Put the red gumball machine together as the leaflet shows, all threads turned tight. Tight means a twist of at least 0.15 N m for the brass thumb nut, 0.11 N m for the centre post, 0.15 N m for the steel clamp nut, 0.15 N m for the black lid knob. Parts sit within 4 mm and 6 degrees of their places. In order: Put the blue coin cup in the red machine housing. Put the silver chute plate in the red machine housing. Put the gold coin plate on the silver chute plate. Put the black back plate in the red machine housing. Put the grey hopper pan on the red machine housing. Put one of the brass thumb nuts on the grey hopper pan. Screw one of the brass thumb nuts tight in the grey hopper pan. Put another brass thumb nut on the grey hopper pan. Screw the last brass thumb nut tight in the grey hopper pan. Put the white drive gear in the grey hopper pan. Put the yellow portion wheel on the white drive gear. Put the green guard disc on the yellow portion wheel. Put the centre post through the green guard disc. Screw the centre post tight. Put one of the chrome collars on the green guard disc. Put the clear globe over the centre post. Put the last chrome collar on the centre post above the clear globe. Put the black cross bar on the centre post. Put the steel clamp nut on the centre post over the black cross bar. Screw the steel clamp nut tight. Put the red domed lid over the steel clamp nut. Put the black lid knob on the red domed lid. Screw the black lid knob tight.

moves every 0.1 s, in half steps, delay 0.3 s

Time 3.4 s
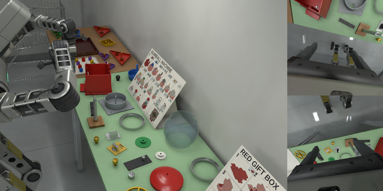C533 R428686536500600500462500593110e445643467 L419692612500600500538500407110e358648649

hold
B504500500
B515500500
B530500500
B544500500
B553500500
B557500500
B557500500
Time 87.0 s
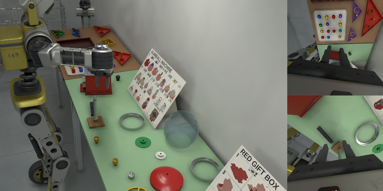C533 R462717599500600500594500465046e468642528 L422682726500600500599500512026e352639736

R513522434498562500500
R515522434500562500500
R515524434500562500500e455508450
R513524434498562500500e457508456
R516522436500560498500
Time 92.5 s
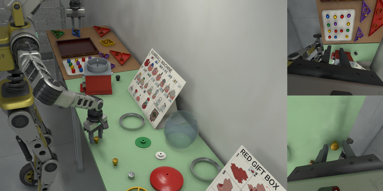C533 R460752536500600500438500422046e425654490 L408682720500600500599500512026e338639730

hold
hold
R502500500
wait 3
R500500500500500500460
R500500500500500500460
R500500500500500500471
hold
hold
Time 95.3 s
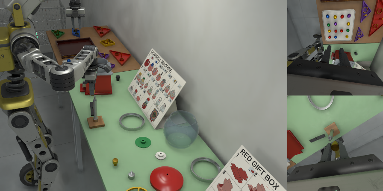C533 R451703575500600500513500401023e443642506 L408682720500600500599500512026e338639730

R477496609502436500500e547484613
R477494609500436500500e536482619
R477494609500436500500
R476494607502438500500
R476494607502438500500
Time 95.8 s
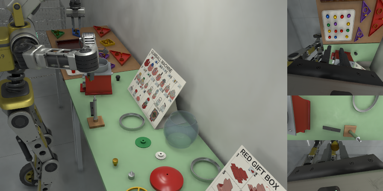C533 R445701604500600500568500426023e458638537 L408682720500600500599500512026e338639730

R476494607502438500500
R477500600502440500500
R481506589502446500500
R489526559500464500500
R497544527500484500500
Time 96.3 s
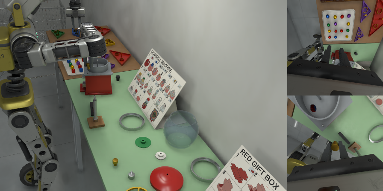C533 R438700634500600500597500477023e459639568 L408682720500600500599500512026e338639730

R501544506
R502532500502500500500
R500516500
R500506500
hold
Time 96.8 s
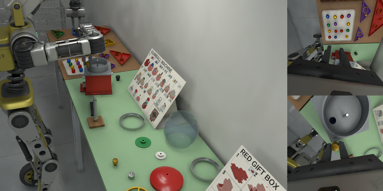C533 R436708645500600500600500500023e457644577 L408682720500600500599500512026e338639730

hold
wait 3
R500500500
R498502502498500500500
R499506504
R498510502
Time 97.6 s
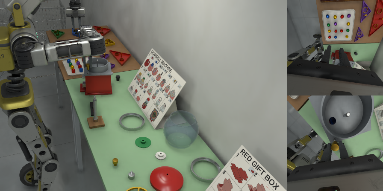C533 R435710645500600501600500500023e457645577 L408682720500600500599500512026e338639730

R500512500
R500512500
R500510500
R500510500
R500512500
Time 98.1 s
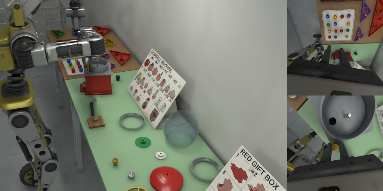C533 R435712645499600500600501500023e457646578 L408682720500600500599500512026e338639730

R500512500
R500510500
R500510500
R500508500
hold
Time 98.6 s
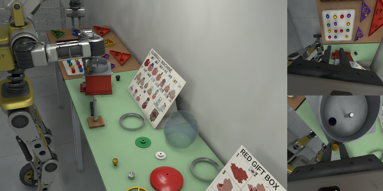C533 R435715645500600500600500500023e457648578 L408682720500600500599500512026e338639730

hold
R500502500500540500500
R500502500500580498500e500494500
R500502500500594500500
R500502500500596500500
R500502500500596498500
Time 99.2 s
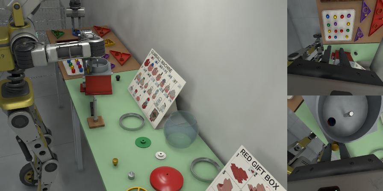C533 R435716645500600500598500480023e457648578 L408682720500600500599500512026e338638730

R500502500500588500500
R500502500500554500500
hold
R500502500498502500500
hold
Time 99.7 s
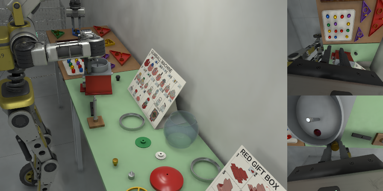C533 R435716645499600500550500413023e457648578 L408682720500600500599500512026e337638730

R500502500500500500500
hold
R500504500500500500510
R500504500500500500508
hold
hold
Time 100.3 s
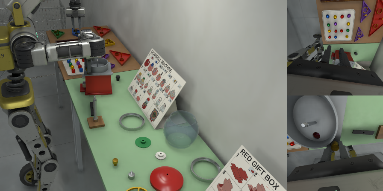C533 R435716645499600500547500411024e457648578 L408682720500600500599500512026e337638730

R500496500
R500488500
R500480500
R500476500
R500476500
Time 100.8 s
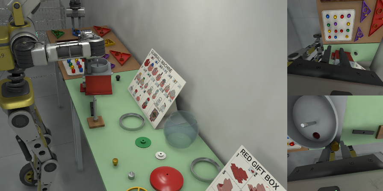C533 R435715645499600500547500411031e457647578 L408682720500600500599500512026e337638730

R500486500
R500496500
hold
hold
R500500500500450500469e498494502
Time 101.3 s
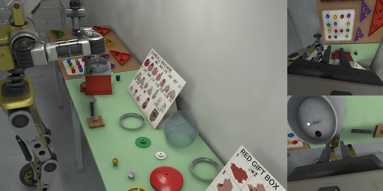C533 R435711645499600500547500411031e457645577 L408682720500600500599500512026e337638730

R500500500500402500500
R500500500500388500500
R500500500500386500500
R500500500502386500500
R500500500502386500500
R500500500500384500500
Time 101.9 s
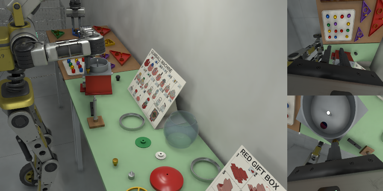C533 R435711645500600499596500471000e457645578 L408682720500600500599500512026e338639730

R500500502500384500500
R500500502500386500500
R500500500500386500500
R500500500500386500500
R500500500500386500500
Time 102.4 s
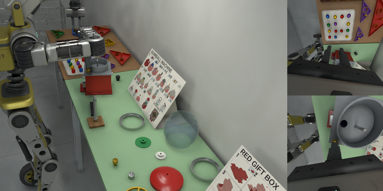C533 R435711646500600500570500571000e457647577 L408682720500600500599500512026e338639730

R500500500500384502500
R500500498500384502500
R500500498502386500500
R500500500502386500500
R500502500500386500500e500496500
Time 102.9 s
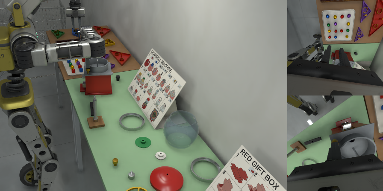C533 R435711645499600500470500595000e457648577 L408682720500600500599500512026e338639730

R500502500500386500500
R500502500500386500500
R500504500500392500500
R500506502500432500500
R500508502500484500500
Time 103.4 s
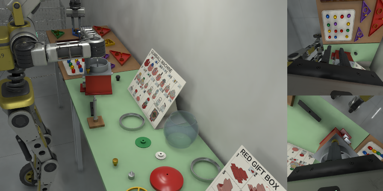C533 R435711645499600500402499518000e457648577 L408682720500600500599500512026e337638730

R500510502500546500500
R500510502500594500500
R500510502500616500500
R500510502500620500500
R500510502500620500500
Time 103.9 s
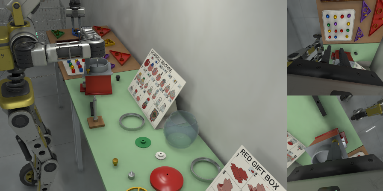C533 R435711645499600500403499523000e457648577 L408682720500600500599500512026e337638730

R500510502500620502500
R500510502500620502500e500498500 Le500502500
R500508502500620500500
R500510502500620500500
R500510500500618500500
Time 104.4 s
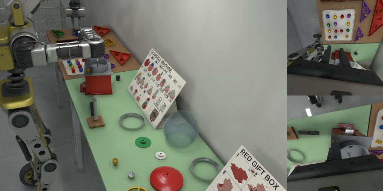C533 R435712645499600500477499597000e457648577 L408682720500600500599500512026e337638730

R500510500500618500500
R500510500500620500500
R500510500500620500500
R500510500500620500500
R500510500500620500500e500500500
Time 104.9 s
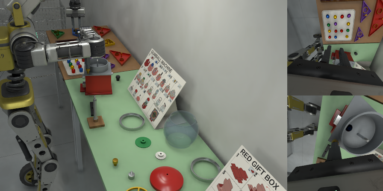C533 R435712645500600500577500564000e457647577 L408682720500600500599500512026e337639730

R500510500500620500500e500496500
R500510500500620500500e500498500
R500510500500620500500e500500500
R500510500498620500500
R500510500498620500500
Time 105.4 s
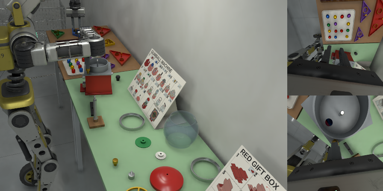C533 R435712645500600500592500460000e457646578 L408682720500600500599500512026e337638730

R500510500500618500500
R500510500500618500500
R500510500498620500500
R500510500498620500500
R500510500500620500500e498492502
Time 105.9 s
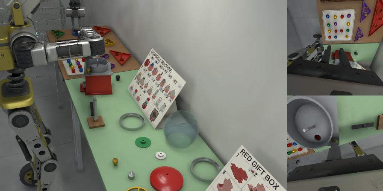C533 R435712645500600500506500400000e457646578 L408682720500600500599500512026e337638730

R500510500500612500500e498492502
R500510500498572500500e500502500
hold
hold
hold
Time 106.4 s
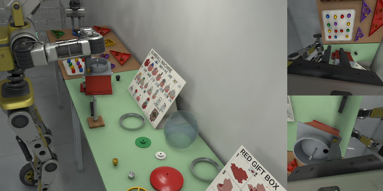C533 R435712645500600500422499438000e457645578 L408682720500600500599500512026e338639730

R500502500
R500494500500494502500
R500494500500452502500
R500496500500408500500
R500500500500388500500
R500500500500384500500
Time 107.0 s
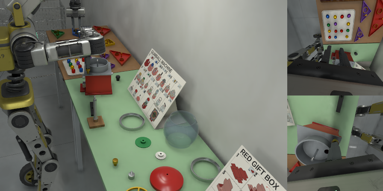C533 R435711645499600500431499428000e457645578 L408682720500600500599500512026e338639730

R500500500502384500500
R500500500502384502500
R500500500500382502500
R500500500500382500500
R500500500500384500500
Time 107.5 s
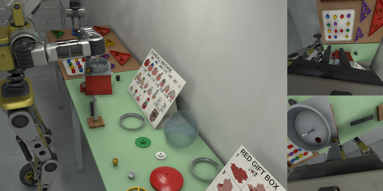C533 R435711645499600500531500405000e457646577 L408682720500600500599500512026e338639730

R500500500500384500500
R500502502502382500500
R500502500502382500500
R500500500500384502500
R500500500500384502500
